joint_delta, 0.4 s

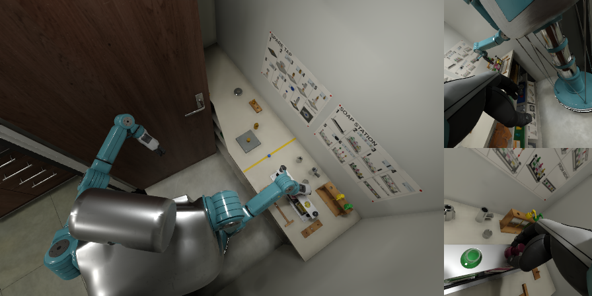R joints -7 -3 73 112 -18 -78 43, 46 -623 988, 0 -4 -100, -41 -91 4, 18, tips 15 30 124, 24 64 126, 6 63 125. L joints 57 1 -51 52 79 -98 -94, 431 4 1070, -2 -2 -100, 71 71 -3, 45, tips 16 -17 125, 24 -76 126, 6 -77 126. Torso joints 523. Base. Camera -44 -221 2169, 34 -8 -94, -28 -96 -2

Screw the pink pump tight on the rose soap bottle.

R709599543325184303835485t502517494i499491497m500492497 L500500500500500500500499t500500500i500500500m500500500 B500500500
